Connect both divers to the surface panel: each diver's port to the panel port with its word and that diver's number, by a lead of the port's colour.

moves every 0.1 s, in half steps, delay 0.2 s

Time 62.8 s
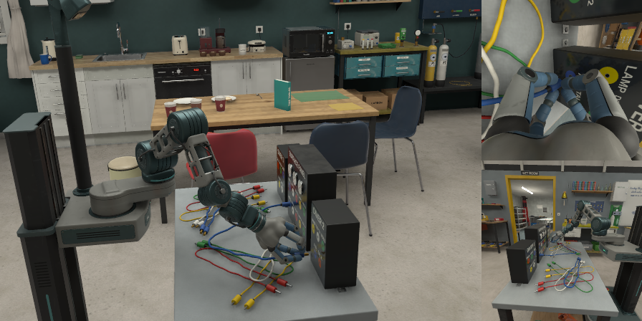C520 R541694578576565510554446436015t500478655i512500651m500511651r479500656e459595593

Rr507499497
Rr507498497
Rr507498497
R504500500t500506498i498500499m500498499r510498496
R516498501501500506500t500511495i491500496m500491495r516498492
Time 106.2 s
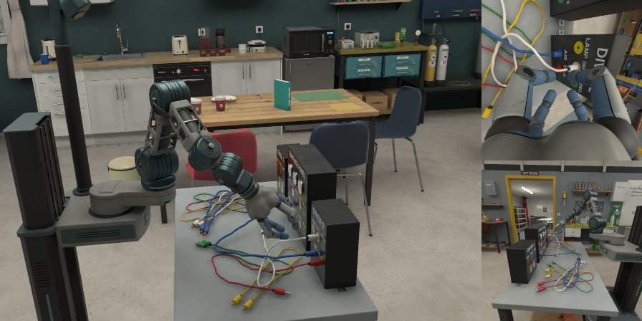C520 R530667568564576512566455439037t500472658i528500657m500528657r472500658e448574595

R487516598489442517500
R491520599493440511500
R493526597497440506500
R495530597500440504500e533518513
R496534595504440500500e539522507
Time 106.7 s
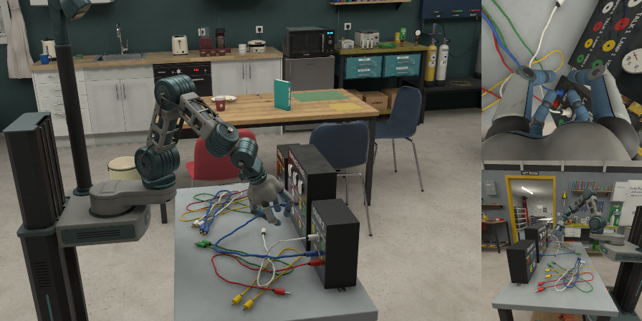C520 R524671596535589529594468487037t500472658i528500657m500528657r472500658e451573604

R498536595508442495500e542524500
R498542593513444493500e548530494
R498550591517450490500
R501556580519460492500
R500558564522472494500
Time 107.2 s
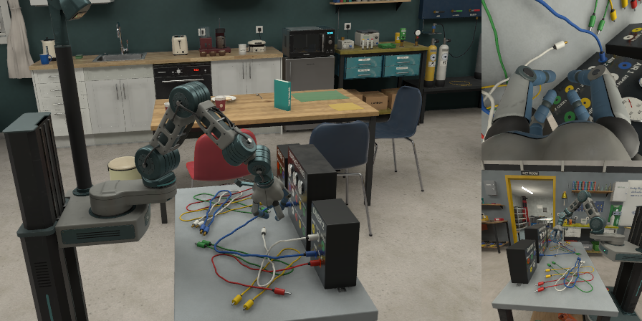C520 R523681622517586548587464534037t500472658i528500657m500528657r472500658e461578606

R500554542520486496500
R500546522516496499500
R501528508510500499500
R500512500
hold
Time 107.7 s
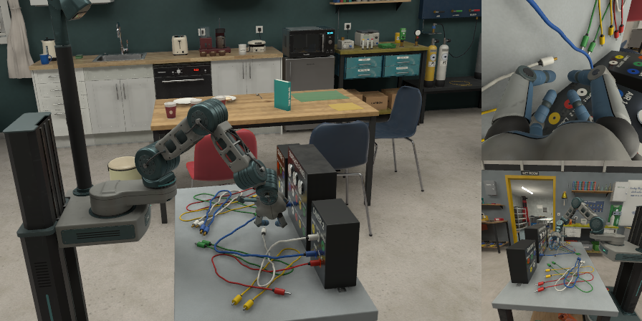C520 R523694635510576564578454543037t500472658i528500657m500528657r472500658e474591601

hold
R484504505508498499500
R467508511518498498500
R461522514522498496500
R465536513520498496500
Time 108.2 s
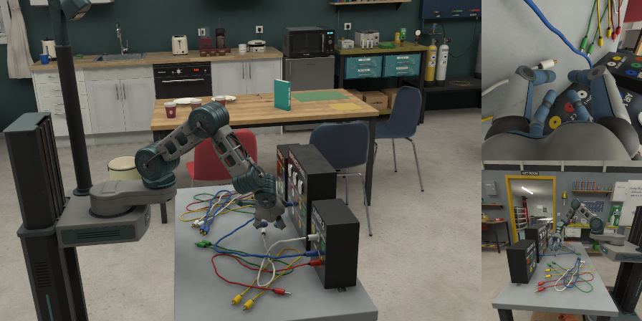C520 R521695636510573567577452541037t500472658i528500657m500528657r472500658e475593599

R477542508514498499500
R488536503
R496526502
R500516502
R500510500
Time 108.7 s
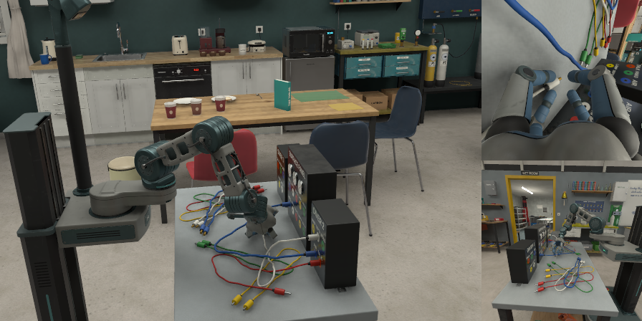C520 R514703638510564576576446535037t500472658i528500657m500528657r472500658e478602591

R500506498t500506500i494500500m500494500r506500500
R500506496t500512500i488500500m500488500r512500500
R500508496m500488500
R500506496t500501498i498500498m500497498r503500498
R498508498t500506494i493500494m500493494r511500492
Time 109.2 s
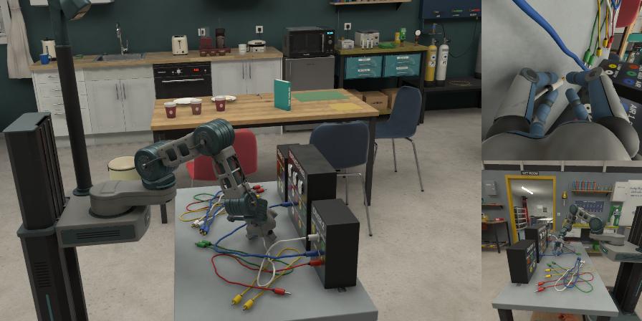C520 R514705638510564576576446536028t500477658i524500657m500524658r477500658e479604590

R498510498t500511492i487500490m500487490r519500488
Rt500512493i485500491m500486491r520500489
R500506498i490500494r519500490
R500506498t500511495i494500497m500495497
Rr518500491
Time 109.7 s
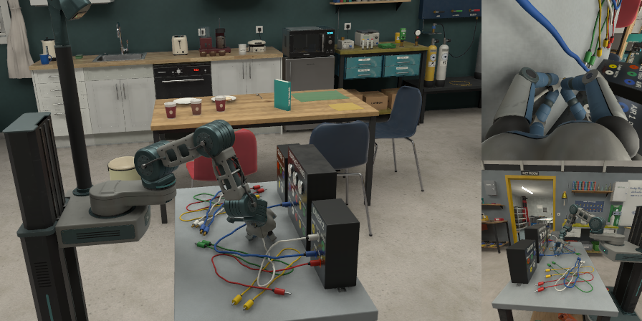C520 R514706638510564576576445536012t500479656i510500650m500510650r479500656e479604590

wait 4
R500492498494502501500t500512494i493500496m500493496r520500489
R498476500486502501500t500513494i492500496m500492496r521500489
R497454506478502502500t500511495i495500497m500495497r518500491
R493442511470506505500t500509496i498500499m500498499r515500493
R491440515465522509500t500510495i496500497m500496497r518500491
R490444521465540513500t500512494i493500496m500493496r520500489
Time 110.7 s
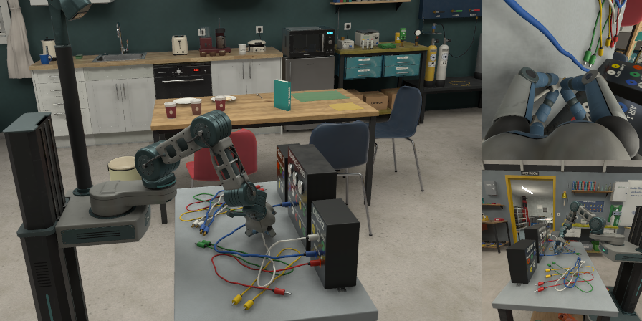C520 R514703638511569572577448538012t500479656i510500651m500510651r479500656e475596595

R488456525469556517500t500513494i492500495m500492495r522500488
R490468527477566516500
R494482527485572511500
R498490528490574505500
R504498528496574498500
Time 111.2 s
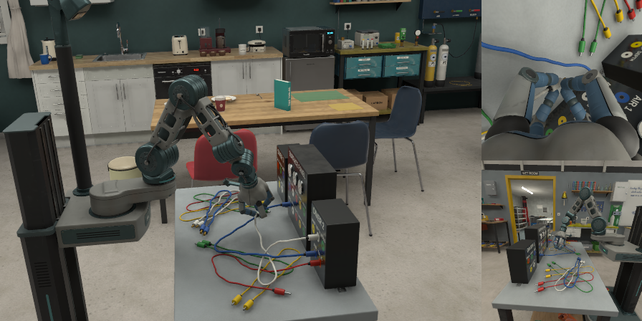C520 R512689642522588541593469517012t500479656i510500650m500510650r479500656e457575622

R510502527501574492500
R521510528508570481500
R533516529511562471500e499520560
R547522528511546461500e521538552
R554524523506528455500e543550532
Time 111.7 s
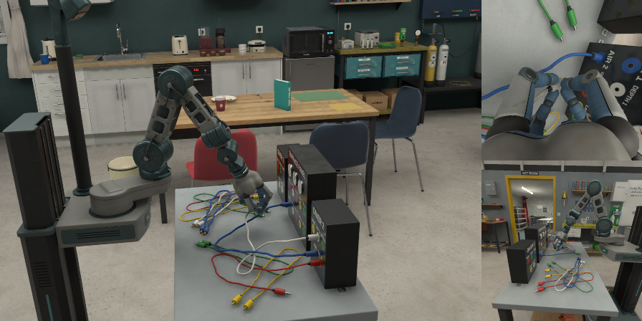C520 R515689649546587518583466456012t500479656i510500650m500510650r479500656e446572640

R551520513505512461500
R543514506504504472500
R531506505501500484500
R522504504499500492500
R516502503t500508497i499500500m500499500r515500493
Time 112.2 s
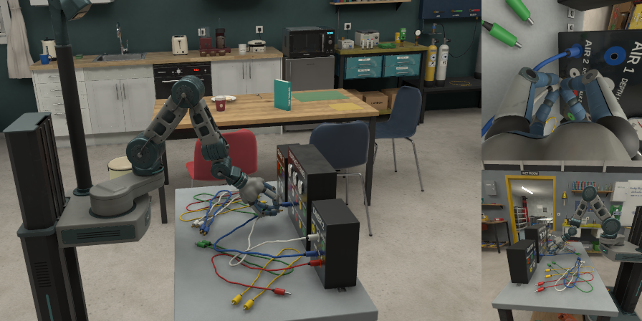C520 R528693654574567510556448436012t500479656i510500650m500510650r479500656e456582646

R510500499t500503499i505500503m500505503r508500496
hold
Rt500504498
R500500500t500505498
hold
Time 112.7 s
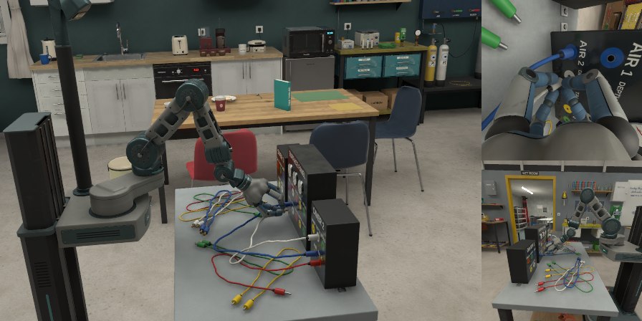C520 R531694654576564510554446436016t500478656i514500653m500513652r478500656e458584647

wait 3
R502500500500502502500
R512500503499508508500t500509496i495500497m500495497r514499493
R522498504499514514500t500511495i491500495m500491495r518499491
R522498504499512512500t500513494i489500493m500489493r521499489
R516498501t500516492i488500492m500488492r525499486
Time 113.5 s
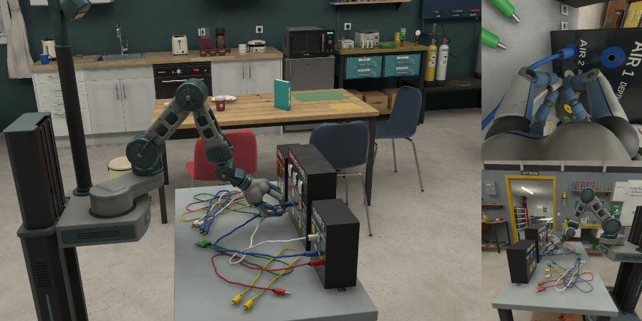C520 R532694654575566508554447435017t500478656i514500653m500514653r478500656e457584649

R510498501t500515493i490500494m500490494r523499487
R510498503500500502500t500511495i496500498m500496498r518499491
R510498503498500504500r517499491
R510498501499502506500r518499491
R508498501t500514494i491500495m500491495r522499488
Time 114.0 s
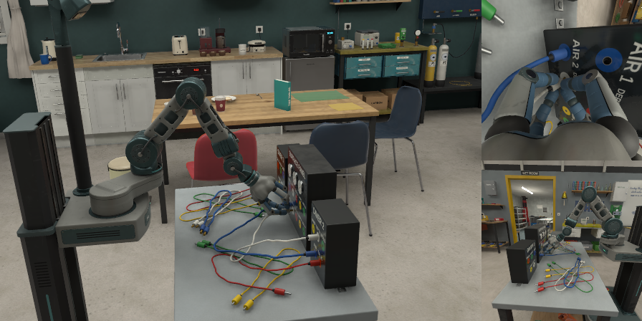C520 R536694655571570504553449432012t500479656i510500650m500509650r479500656e457584652

R508498501500500500500t500517492i487500492m500487492r526499485
Rt500519490i483500489m500484489r530499481
Rt500522488i480500486m500481486r534499477
Rt500527483i474500479m500475479r540499469
R512498499500494504500i474500478m500474478r541499468
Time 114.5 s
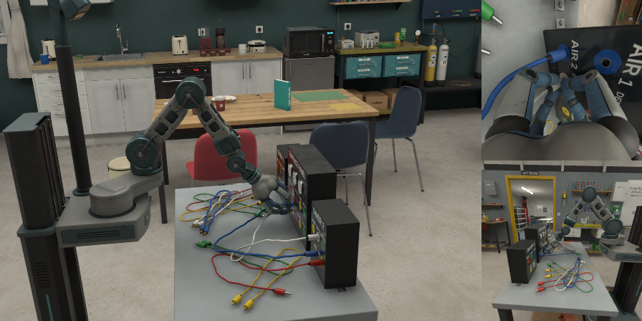C520 R537694655569573503555451432011t500479656i510500650m500509650r479500656e457584653

R516496499499490508500t500527482i474500478r541499468
R516496503499502506500t500527483r541499468
R513498507500516498500
R509500505501510488500
R508504499502496482500t500521489i480500485m500480485r533499478
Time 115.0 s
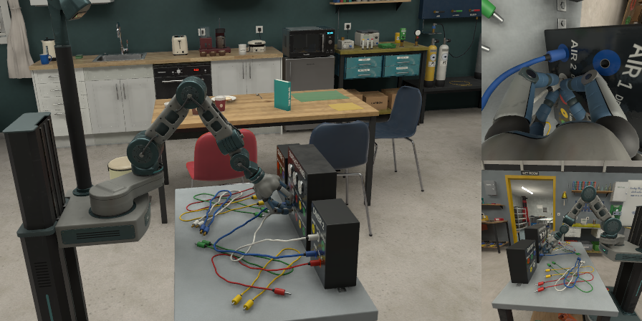C520 R538694655565576504559454434009t500480655i509500650m500508649r480500655e457583652

R504502498501494490500t500507496i493500495m500493495r512500494
R502498498500498500500t500499500i501500500m500501500r499500500
R502498500t500497500i503500500m500503500r497500500
hold
R498498500
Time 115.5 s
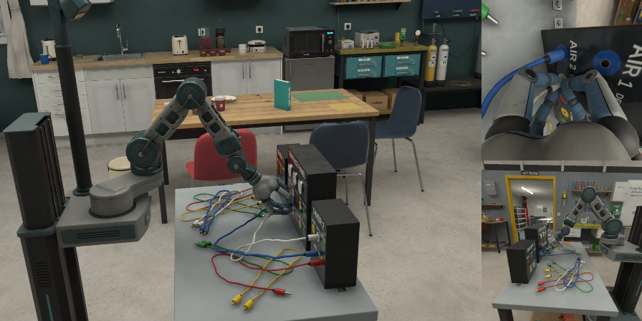C520 R538694655570572503554450432012t500478655i510500650m500510650r478500656e457584653

R496494500
R494484499500498498500
R490478499502496496500t500500502i509500507m500509507r497500501
R476480496501494492500
R461490495501492490500t500501502i507500506r496500502
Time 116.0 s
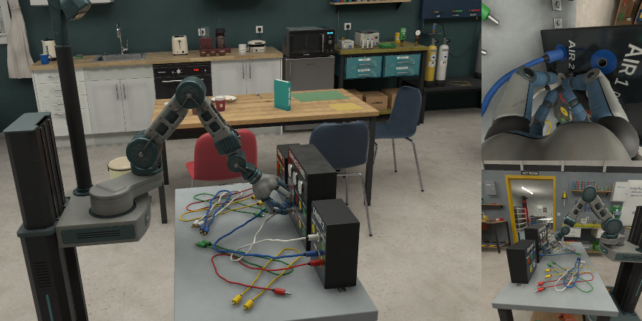C520 R538692655570572503554450432017t500476655i513500650m500512650r476500656e456583653

R457506494501490488500t500503501i501500503m500501503
R459522494501492490500t500505500i497500501m500498501
R473536494501496494500t500505500i496500500m500496501
R488542497t500505500i495500500m500495500
R500536500t500505500i495500500m500495500
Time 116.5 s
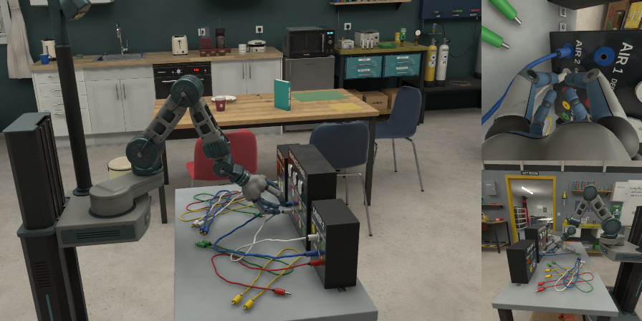C520 R529691654575565509554446436022t500478658i520500658m500519657r472500658e455581647

R504524502t500505500i495500500m500495500
R506512501t500505500i495500500m500495500
R506506501t500505500i495500500m500495500
R508504503t500505500i495500500m500501500
R510502503t500506500i494500500m500501500
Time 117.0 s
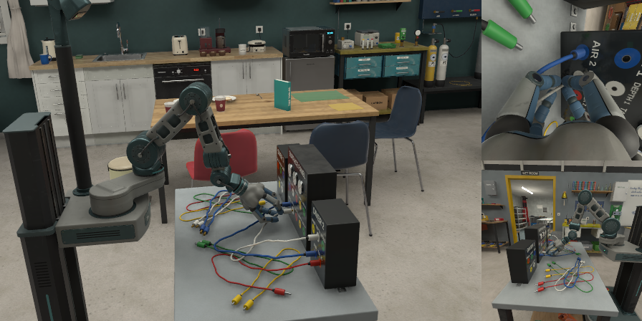C520 R528698654576564510554446436009t500485658i513500658m500513657r472500658e462587645

R516500503t500507499i493500499
R522496504t500508499i493500499
R526494504500496500500t500509498i492500499
R534492503500490498500t500510494i488500493m500491496r510500496
R540492500502486496500t500524485i469500479m500473483r530500485
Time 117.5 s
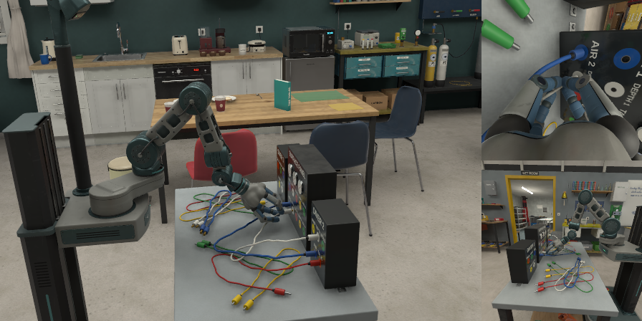C520 R529698654575565510555446436004t500489660i509500659m500513657r471500658e461587646

R546492500502486496500t500535474i456500461m500459468r544500471
R544490502502496496500t500538471i452500454m500456461r541500469
R545490504499512494500t500537471m500457462r536500472
R543492506499526492500i453500455r535500473
R543492508499532492500
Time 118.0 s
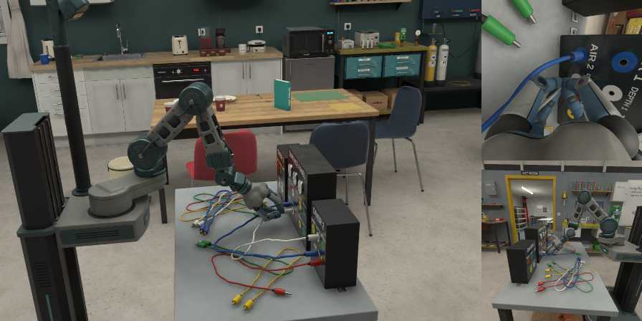C520 R530697654573567516561448440000t500491659i507500658m500509656r485500653e463586641

R538498503499518494500r534500473
R538500499499500494500
R536502495501490494500
R532500493502488496500
R532500495500492496500
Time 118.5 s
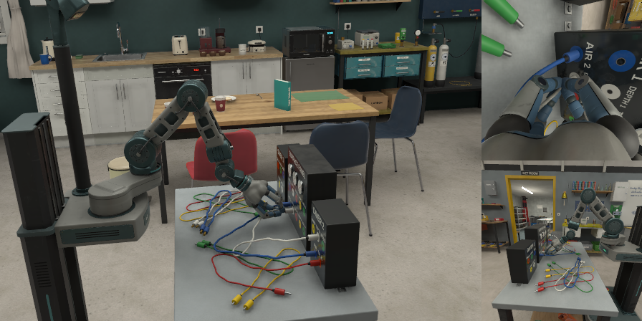C520 R531697655575566505551447432000t500491659i507500658m500509656r485500652e459586651

hold
R532500499
hold
R530500497t500536472i454500456m500459463r534500474
R518500498t500524482i466500471m500470476r525500484
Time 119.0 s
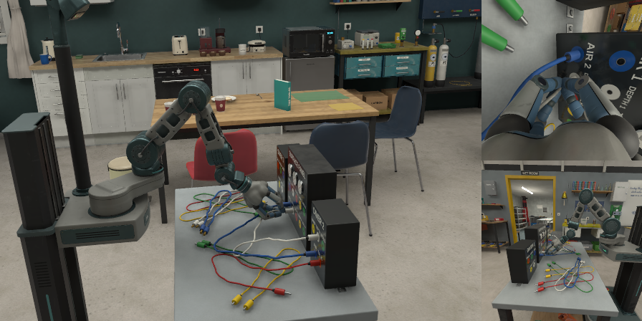C520 R531697655575566510555447436000t500491659i507500658m500509656r485500652e461586647

R506500499t500501494i495500491m500496494r505500498
R500500500t500482499i518500499m500516501r489500504
R494500499t500480500i521500500m500520503r486500506
R488492497t500480501m500521504r485500506
R477482494500500502500t500487500i510500501m500510502r490500503
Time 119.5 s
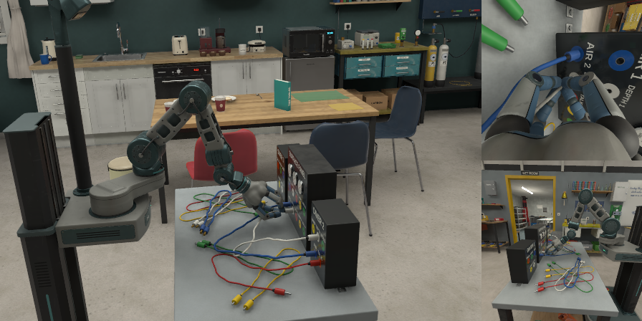C520 R530697655576565510554446436005t500487656i511500656m500512654r484500653e461586646

R469472489497500512500t500492499m500503500
R466466477496500524500m500498500r499500500
R461462449495502533500t500501500r502500499e423448495
R460458415493506535500t500506501m500499500r503500499e424456485
R466462395495508531500e445468473
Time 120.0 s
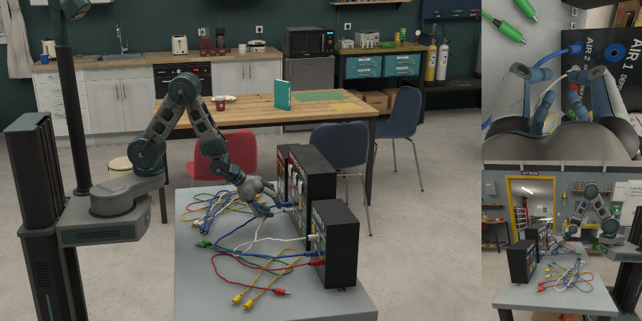C520 R523691651568573509560451437045t500465657i528500657m500529657r469500658e452579646

R478470386498512522500
R487480381499514516500t500502500
R491484378499514510500
R493488380499514506500
R496492382500516504500
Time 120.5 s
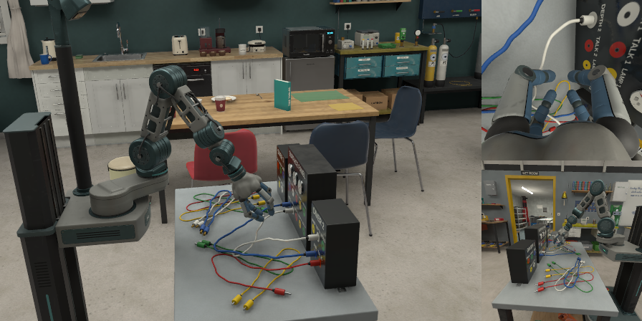C520 R516683623551586501563463432038t500471658i528500657m500528657r472500657e440571639

R500496382500516502500
R501498379500516500500
R503500379500516498500
R504504381500516496500
R506508383499516494500
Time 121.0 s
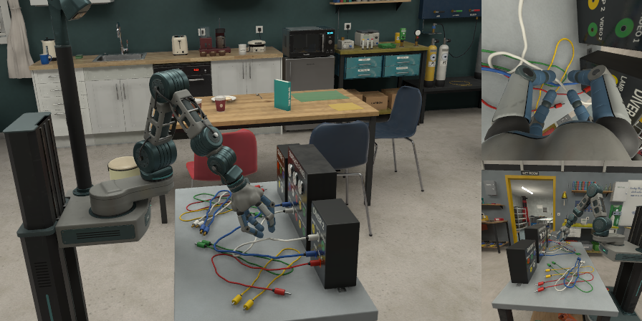C520 R515682591549587494554464424037t500472658i528500657m500528657r472500657e443571624

R506512383499516492500
R508518383499514490500
R508524387499514488500
R507530399497512486500e513540425
R507536417497508484500
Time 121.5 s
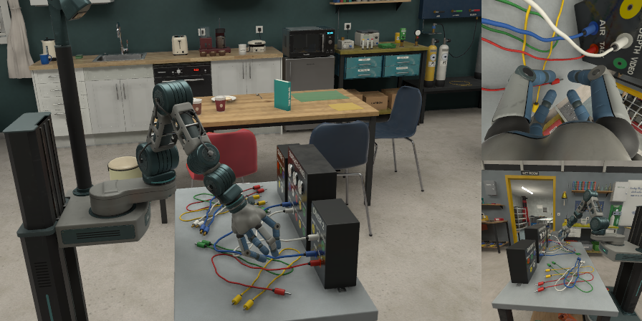C520 R517685559553584487540461417037t500472657i528500657m500528657r472500657e448576604

R503540444495504486500
R501538466495502488500
R501524486495500490500
R502510498
hold
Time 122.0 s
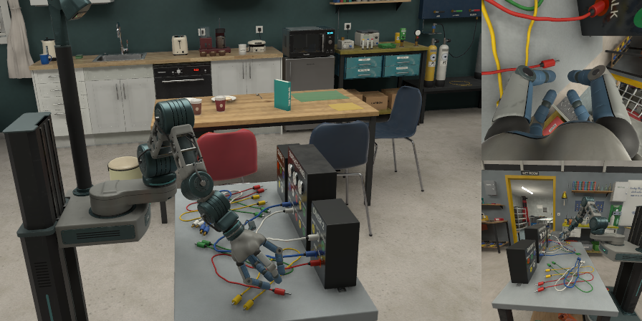C520 R518694543561577482532455416037t500472657i528500657m500528657r472500657e451586587

hold
hold
hold
R509504511497502492500
R518510524495504484500
R525524530494502480500
